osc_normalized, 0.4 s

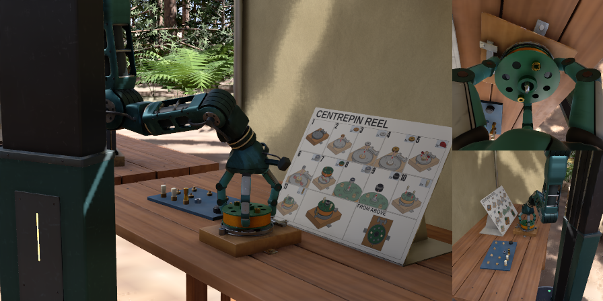R 103 -339 68, 0 0 -100, -78 63 0, 97, tips 0 -59 152, 47 27 152, -49 28 152. Base. Camera -1225 -934 477, 88 43 -18, 44 -90 1

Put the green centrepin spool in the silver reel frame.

[0.001, 0.000, 0.094, 0.000, 0.000, 0.000, -0.55, 0.000, -0.057, 0.000, 0.068, 0.038, 0.000, -0.056, 0.032, 0.000, 0.000, 0.000, 0.000]
